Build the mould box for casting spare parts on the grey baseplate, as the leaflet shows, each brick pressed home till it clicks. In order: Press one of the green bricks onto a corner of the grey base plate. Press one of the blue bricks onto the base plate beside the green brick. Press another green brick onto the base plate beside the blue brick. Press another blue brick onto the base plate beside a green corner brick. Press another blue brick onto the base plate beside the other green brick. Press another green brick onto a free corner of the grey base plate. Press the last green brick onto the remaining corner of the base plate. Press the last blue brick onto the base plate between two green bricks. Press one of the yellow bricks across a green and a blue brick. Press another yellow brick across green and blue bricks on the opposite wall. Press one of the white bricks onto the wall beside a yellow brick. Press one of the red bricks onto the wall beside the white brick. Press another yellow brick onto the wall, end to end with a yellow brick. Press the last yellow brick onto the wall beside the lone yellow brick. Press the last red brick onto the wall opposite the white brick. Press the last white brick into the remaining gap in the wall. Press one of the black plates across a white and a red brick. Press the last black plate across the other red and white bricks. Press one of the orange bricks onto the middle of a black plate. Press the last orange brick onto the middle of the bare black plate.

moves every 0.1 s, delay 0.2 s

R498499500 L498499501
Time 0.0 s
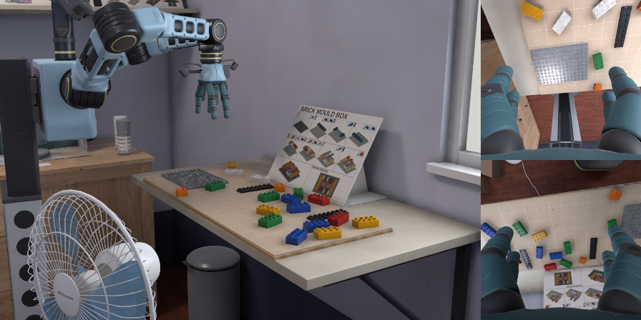C512 R482552634500600500460500591112t519434631i519566631m481566631r481434631e429495578 L479554735500600500541500409112t519566631i519434631m481434631r481566631e407511758

hold
R499499497500502500500
R499500491501504499500 L498500500
R500500484502507499500e493505491
R499502478503510499500e489508486
R499504473503512500500e487511483
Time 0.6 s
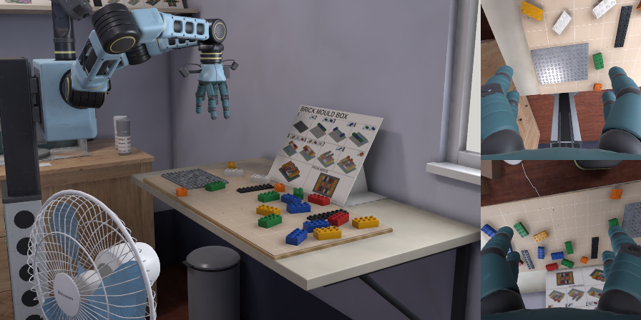C512 R482552631500600501463499593112t519434631i519566631m481566631r481434631e428496576 L479554735500600500541500409112t519566631i519434631m481434631r481566631e407511758

R498507470504514500500e485516480
R496511470506516501500
R494516473507516502500
R492521478508515504500e488533478
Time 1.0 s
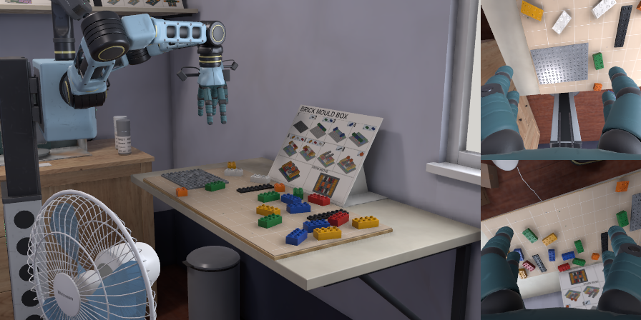C512 R482554621501600507479493597112t519434631i519566631m481566631r481434631e423502568 L479554734500600500541500409112t519566631i519434631m481434631r481566631e407511758

R490525486509513505500e493539480
R489529497509511506500e499544483
R489531509509508506500e505545488
R488531521508504507500e512545493
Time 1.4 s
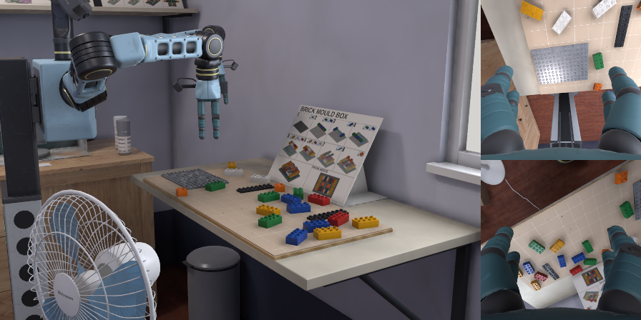C512 R480562616498598519496481598112t519434631i519566631m481566631r481434631e418514561 L479554734500600500541500409112t519566631i519434631m481434631r481566631e407511758

R488528531506501506500e520544499
R488524539504498506500e527538505
R488520544502495504500e530531511
R488515545500492502500e532524515
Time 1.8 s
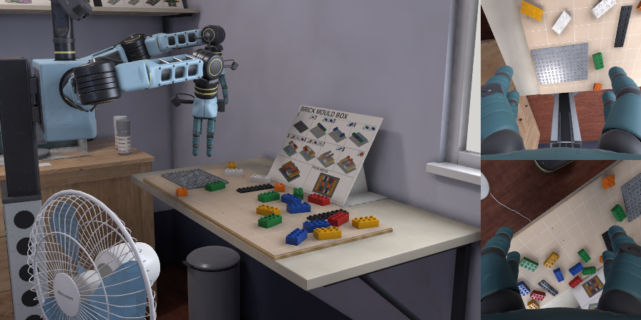C512 R476573625491596527501473596112t519434631i519566631m481566631r481434631e424529560 L479554734500600500541500409112t519566631i519434631m481434631r481566631e407511758

R487511544497491500500e532515518 Le500500498
R488507540495491498500e532506520
R488504535492491496500e531496522 Le501498498
R490503528490492495500e528490522 Le501499497
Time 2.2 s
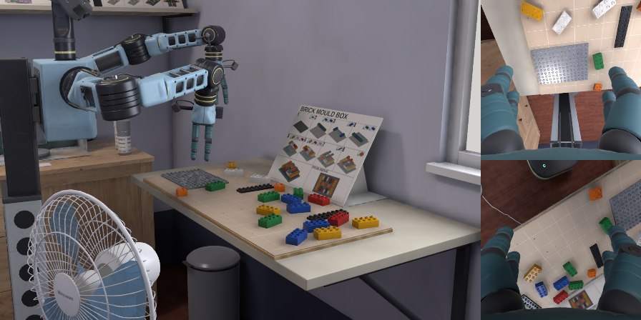C512 R473577639487596524492475596112t519434631i519566631m481566631r481434631e434535565 L479554735500600500541500409112t519566631i519434631m481434631r481566631e407511758

R492501521490494494500e522486520
R494500514490495493500e518484518
R496499509490496493500e514482515
R498498505491497493500e511483513
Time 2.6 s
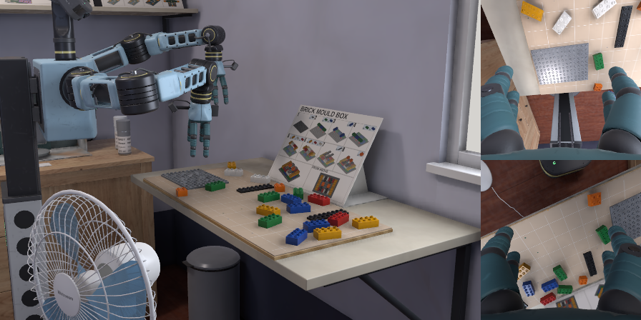C512 R470578648492599511483487598112t519434631i519566631m481566631r481434631e443531572 L479554735500600500541500409112t519566631i519434631m481434631r481566631e407510758

R499498503493498494500e508485511
R499498502495499496500
R499498501496499498500
hold
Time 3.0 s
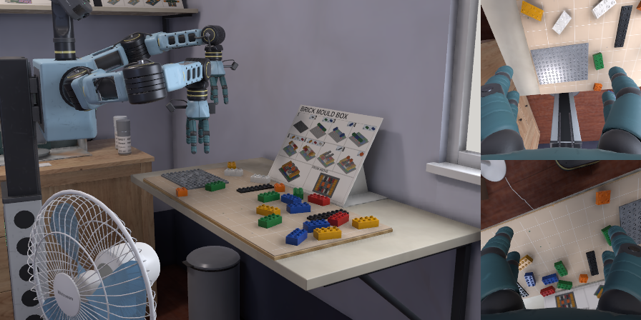C512 R470578649499600502479498598112t519434631i519566631m481566631r481434631e446526575 L479554735500600500541500409112t519566631i519434631m481434631r481566631e407510758

R499499500499500499500
hold
hold
hold
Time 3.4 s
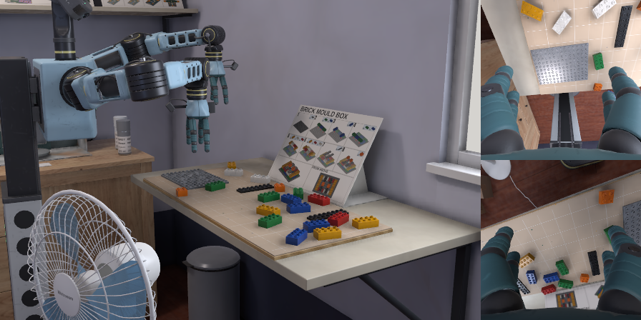C512 R470578648500600500479500598112t519434631i519566631m481566631r481434631e446525576 L479554735500600500541500409112t519566631i519434631m481434631r481566631e407510758

hold
hold
R497499501
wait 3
B500500501
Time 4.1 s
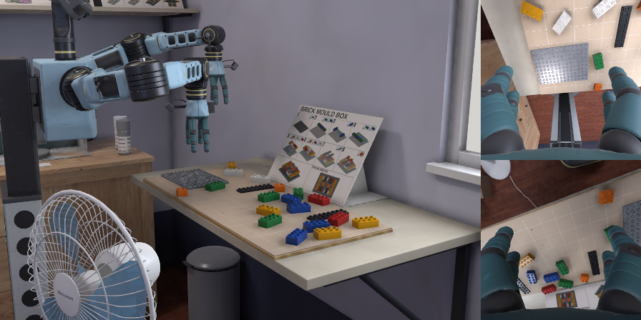C512 R470578649500600500479500598112t519434631i519566631m481566631r481434631e446525576 L479554735500600500541500409112t519566631i519434631m481434631r481566631e407510758

B500497507
B500493519
B501488533
B502483546
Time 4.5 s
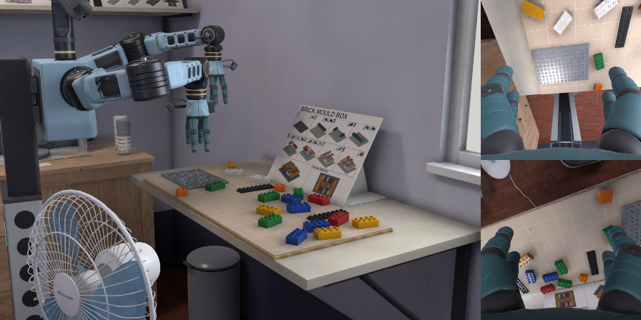C512 R471578651500600500477500597112t519434631i519566631m481566631r481434631e449525577 L478554737500600500543500410112t519566631i519434631m481434631r481566631e405510758

B502479557
B502476565
B503475570
B504474572
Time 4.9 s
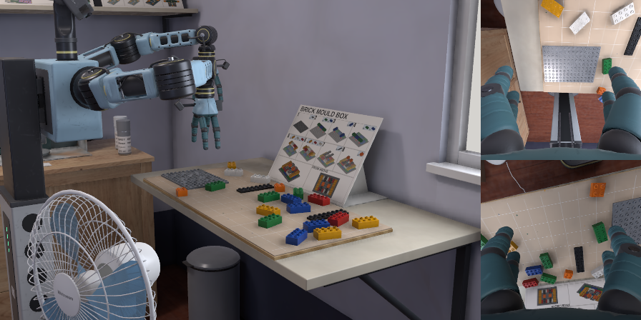C512 R477578662500600500461500592112t519434631i519566631m481566631r481434631e468525586 L470554748500600500558500418112t519566631i519434631m481434631r481566631e394510757

B503474572
B503475570
R498499500 B503477564
B502479555
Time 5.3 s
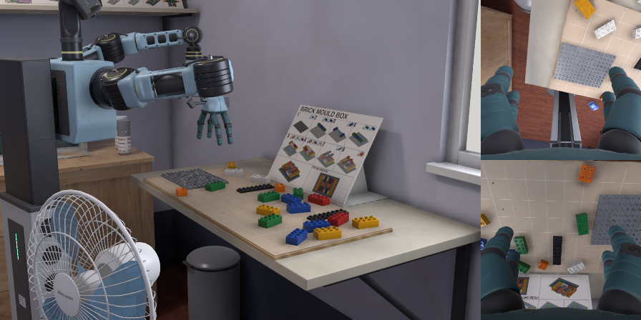C512 R482578679500600500442500581112t519434631i519566631m481566631r481434631e489525603 L456554762500600500574500433112t519566631i519434631m481434631r481566631e380510754

B501483545
B501488533
B501494519
hold
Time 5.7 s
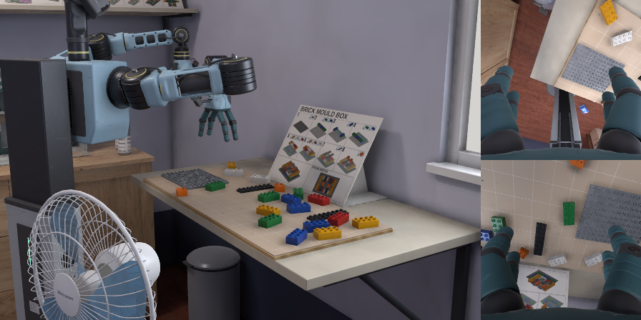C512 R484578690500600500431500572112t519434631i519566631m481566631r481434631e501525616 L446554768500600500583500444112t519566631i519434631m481434631r481566631e372510750

hold
hold
hold
hold
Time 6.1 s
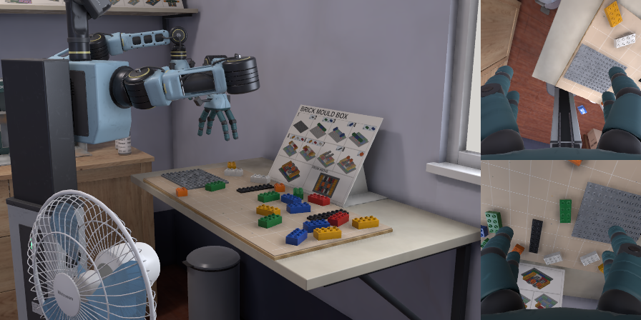C512 R483578692500600500430500571112t519434631i519566631m481566631r481434631e502525618 L445554769500600500583500445112t519566631i519434631m481434631r481566631e371510750

hold
hold
hold
R495502501500486500500t500509500i500491500m500491500r500509500 L494499499
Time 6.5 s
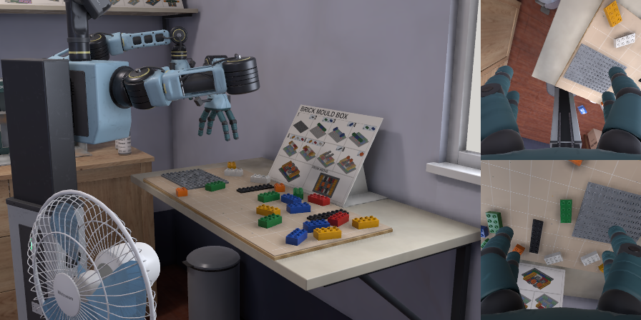C512 R484578692500600500430500571112t519434631i519566631m481566631r481434631e502525617 L445554769500600500583500445112t519566631i519434631m481434631r481566631e371510750

R493505501500472500500t500512500i500488500m500488500r500512500 L489499499
R493510502500461500500t500511500i500489500m500489500r500511500 L480499499
R494513501500458500500t500511499i500490499m500490499r500510499 L471500499
R496514501500457500500t500511500i500489500m500489500r500511500 L460499498
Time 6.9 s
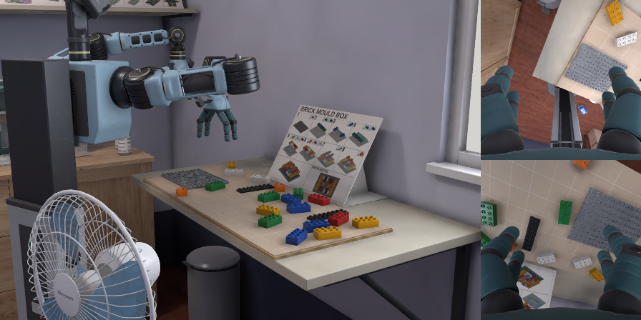C512 R482580692500600500414500551094t519445631i519556632m481556632r481444632e502526618 L442554769500600500583500445112t519566631i519434631m481434631r481566631e368510751

R497515500500457500500t500511500i500489500m500489500r500511500 L451499498
R498515500500456500500t500512500i500488500m500488500r500512500 L442499498
R498516499501456499500t500511500i500489500m500489500r500511500e500502502 L434499498
R498516499501456499500t500505500i500490500m500490500r500510500 L426499497
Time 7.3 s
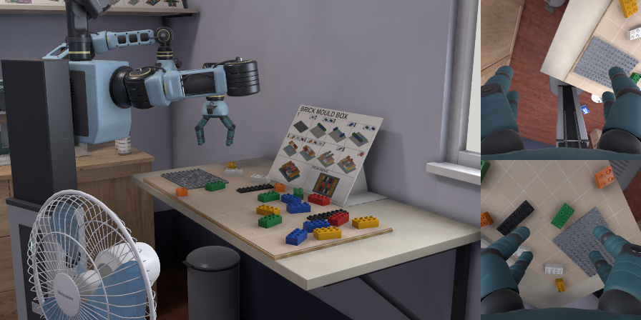C512 R482585692499600500400499501070t519458631i519544631m481544631r481456631e503528619 L427554768500600501583500445112t519566631i519434631m481434631r481566631e351508757

R498515499501456499500t500504500i500495500m500495500r500505500 L420500497
R498515499500456500500t500501500i500499500m500499500r500501500 L416500497
R498515500500456500500t500506499i500494499m500494499r500506499 L414500497e424516488
R499516500500456500500t500501500i500499500m500499500r500501500 L412500497e424520480
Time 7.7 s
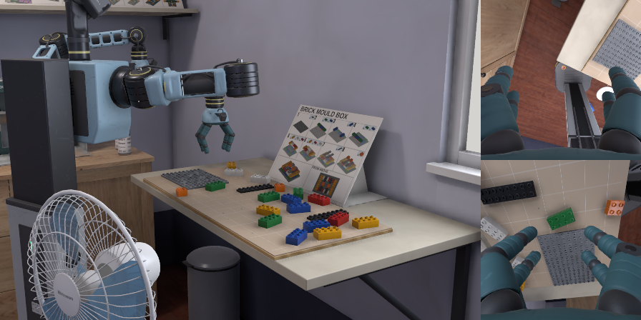C512 R481591692500600500413500450055t519465631i519536631m481536631r481464631e503529619 L401554768501600501583499445112t519566631i519434631m481434631r481566631e325511759

R499516500500456499500t500504499i500493499m500493499r500507499 L412500496
R499516499500457499500t500498500i500501500m500501500r500499500 L414500496
R499515499500457499500i500501500m500501500r500499500e501501503 L416500496
R499515499500456500500e501501502 L421500496
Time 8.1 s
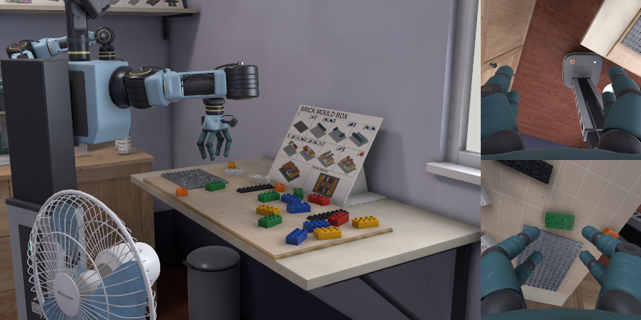C512 R481596693500600500450500413047t519468631i519532631m481532631r481468631e503531620 L372554767502600501583499445112t519566631i519434631m481434631r481566631e299520751

R500515499501457500500e500501503 L428500496
R500514499500463500500 L443500497
R500511499501471500500 L458500498499500501500
R500509499500476500500 L468499498e487510482
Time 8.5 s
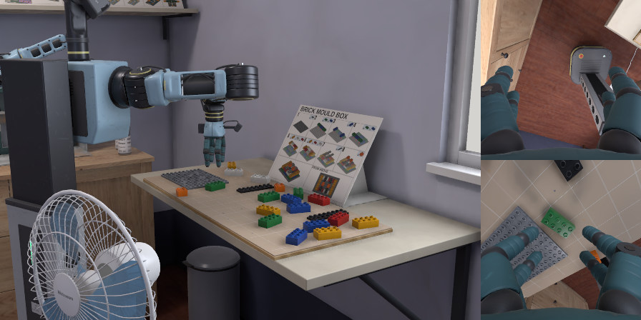C512 R481602693500600500498500400052t519466631i519534631m481534631r481466631e503531621 L347554766502600500583499445112t519566631i519434631m481434631r481566631e283532738

R500508499500476500500 L471499498500500502500e487502481
R500510499500471500500 L470499498
R500513499501464500500 L469499498
R500515499501460500500e499503501 L474499498e488494478
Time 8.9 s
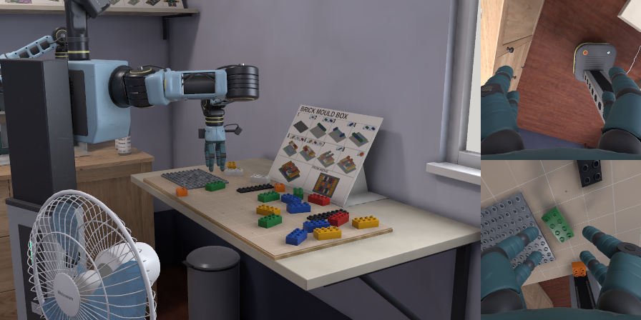C512 R481605693500600500529500404052t519466631i519534631m481534631r481466631e504532622 L336554766501600500583499445112t519566631i519434631m481434631r481566631e278534731

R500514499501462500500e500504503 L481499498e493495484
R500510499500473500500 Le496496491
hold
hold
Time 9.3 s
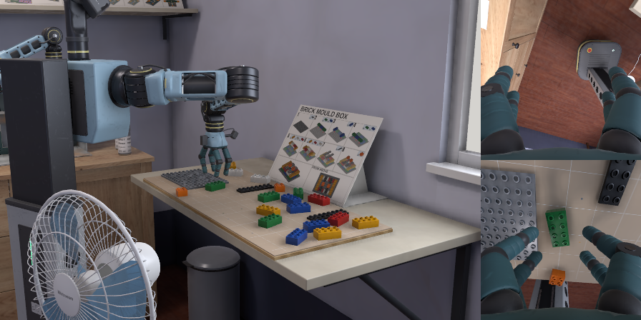C512 R481610693500600500566500425052t519466631i519534631m481534631r481466631e504533623 L329554766500600500583500445112t519566631i519434631m481434631r481566631e275533724

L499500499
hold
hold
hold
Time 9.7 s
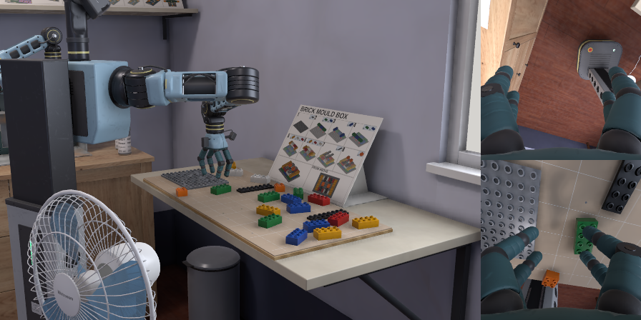C512 R481610693500600500570500428052t519466631i519534631m481534631r481466631e504533623 L329554766500600500583500445112t519566631i519434631m481434631r481566631e274533724

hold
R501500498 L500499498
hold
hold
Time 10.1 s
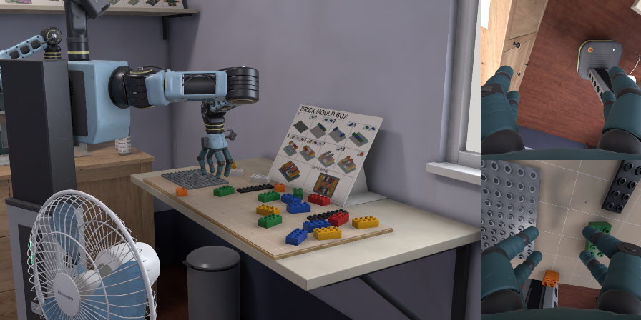C512 R481610693500600500569500428052t519466631i519534631m481534631r481466631e504533623 L329554766500600500583500445112t519566631i519434631m481434631r481566631e274533724

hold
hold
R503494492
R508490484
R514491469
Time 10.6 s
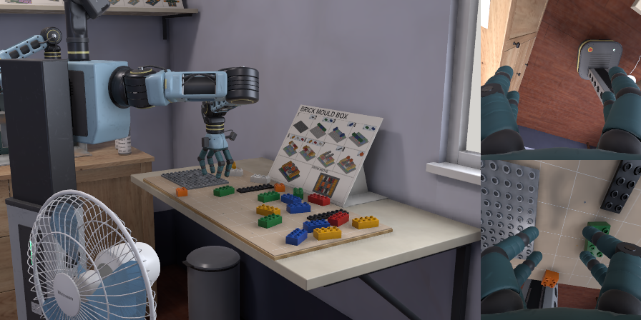C512 R481610692500600500569500428052t519466631i519534631m481534631r481466631e504533622 L329554766500600500583500445112t519566631i519434631m481434631r481566631e274533724

R519496459500501500500
R518503461
R514509471
R507508483
